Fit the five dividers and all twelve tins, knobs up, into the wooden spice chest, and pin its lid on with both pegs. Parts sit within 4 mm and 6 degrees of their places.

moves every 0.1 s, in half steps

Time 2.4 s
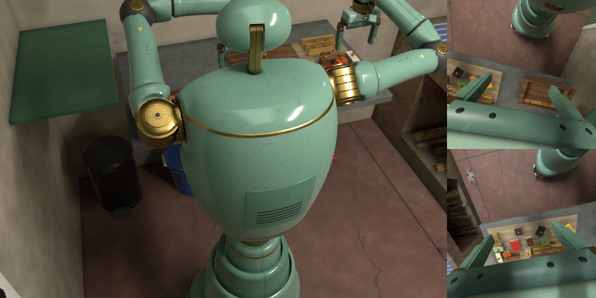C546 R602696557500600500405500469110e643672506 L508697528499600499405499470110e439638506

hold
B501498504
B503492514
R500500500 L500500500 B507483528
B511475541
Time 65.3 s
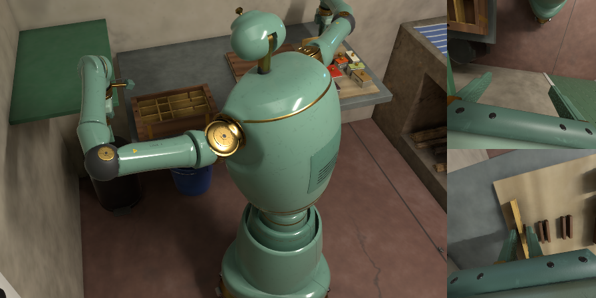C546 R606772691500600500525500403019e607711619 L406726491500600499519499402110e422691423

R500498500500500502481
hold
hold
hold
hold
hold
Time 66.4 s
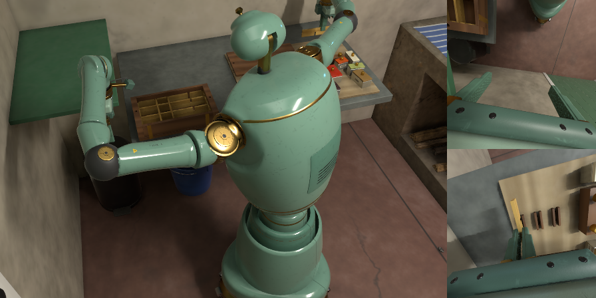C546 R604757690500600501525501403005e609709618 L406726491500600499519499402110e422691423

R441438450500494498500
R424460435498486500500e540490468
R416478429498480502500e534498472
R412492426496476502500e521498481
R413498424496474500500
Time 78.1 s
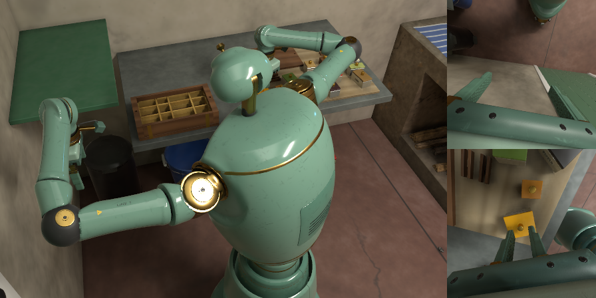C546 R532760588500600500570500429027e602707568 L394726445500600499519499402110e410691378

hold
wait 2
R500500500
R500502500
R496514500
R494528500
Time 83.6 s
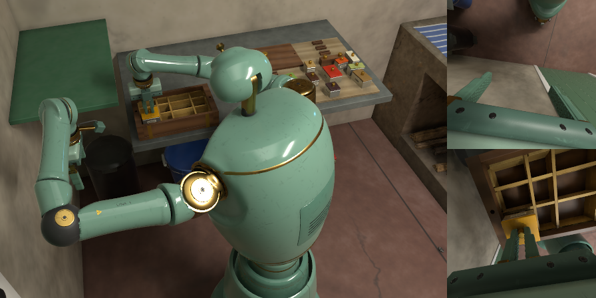C546 R425757544500600500596500529012e494720558 L394726445500600499519499402110e410691378

R502526500
R502516500
hold
hold
hold
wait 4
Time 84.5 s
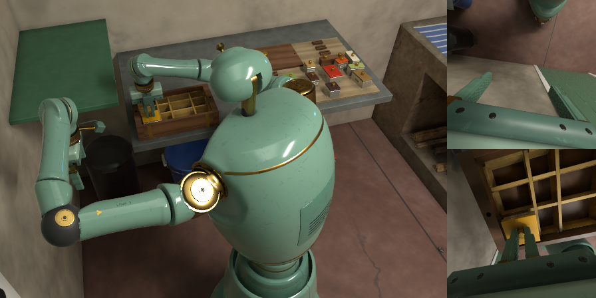C546 R425761544500600500596500529012e494722558 L394726445500600499519499402110e410691378

R502508498
R502520498
R502524498
R500518500
R500512500
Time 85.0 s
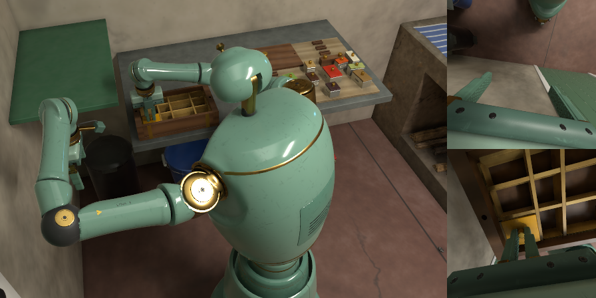C546 R425766544500600500596500529012e495725557 L394726445500600499519499402110e410691378

R502506500500502500514
R502502498500502500506
hold
hold
R500496500
R502482500
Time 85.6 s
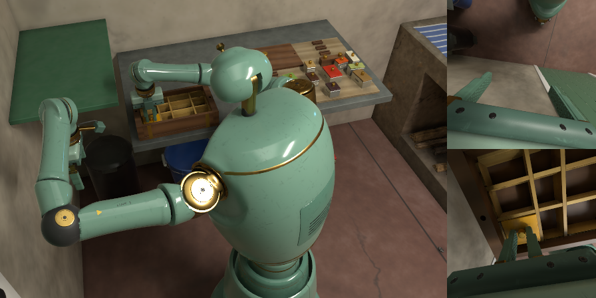C546 R425766543500600500596500528018e495726557 L394726445500600499519499402110e410691378

R506464502
R529456510
R555458522500502500500
R580470533500512500500
R598480540500522500509
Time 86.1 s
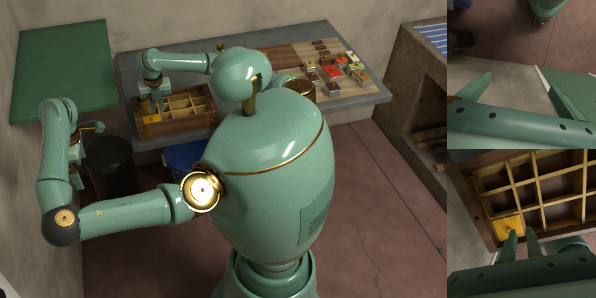C546 R435757547499600501597500525018e503720566 L394726445500600499519499402110e410691378

R606492541498530500500
R606496541498536498500e599494558
R608498541498538498500
R608500541498538498500
R608500541500538498500
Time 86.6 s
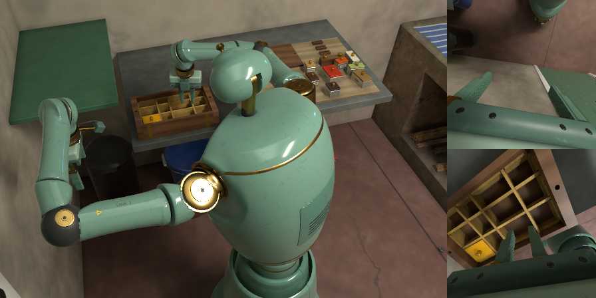C546 R462756558499600500600501495027e529718581 L394726445500600499519499402110e410692378

R608500541500538496500
R608500541498538498500
R608500543498538498500
R606498541498538498500
R606498541500540498500
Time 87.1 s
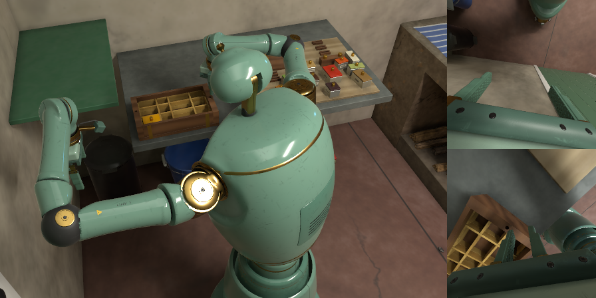C546 R489756569499600500592501462027e558715585 L394726445500600499519499402110e410692378

R608500541500540498500
R608500541500538498500
R608500541500538498500
R609498543500538500500
R608498541500538500500
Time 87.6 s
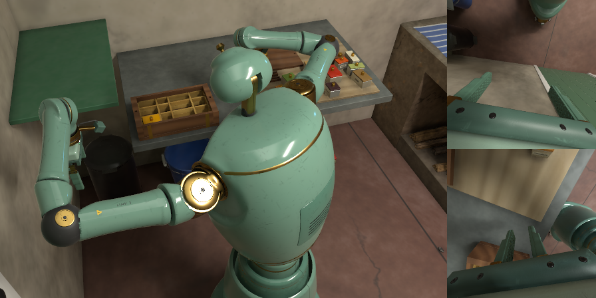C546 R516756580499600500574501433027e588711577 L394726445500600499519499402110e410692378

R608500541498538498500
R604502541498536498500
R604504541500536498500
R596508536502528498500
R584512531500518500500
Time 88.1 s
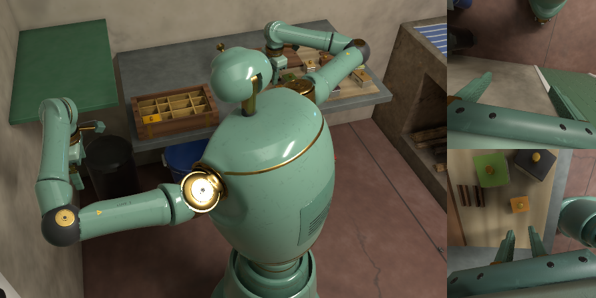C546 R542757590500600500550500413027e609706561 L394726445500600499519499402110e410692378

R557516522500508500500
R531520512
hold
R502504500
hold
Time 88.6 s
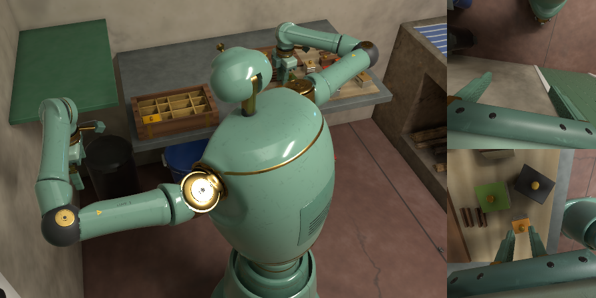C546 R550760593500600500547500412027e613705557 L394726445500600499519499402110e410692378

hold
hold
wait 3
R498514500
R498528500
R500534500
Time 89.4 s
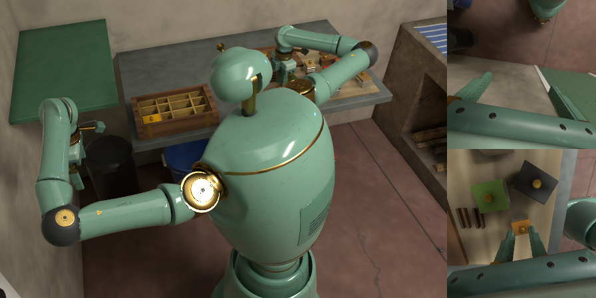C546 R550764593500600500547500412027e613705557 L394726445500600499519499402110e410691378

R502526500
R502514500
hold
hold
R500500498502500500473
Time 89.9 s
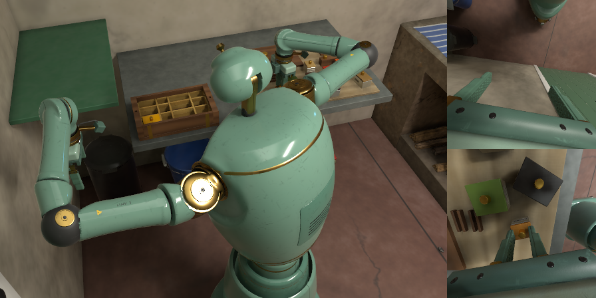C546 R550767593500600500547500412027e613705557 L394726445500600499519499402110e410692378

hold
hold
hold
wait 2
R502478500
R500454500
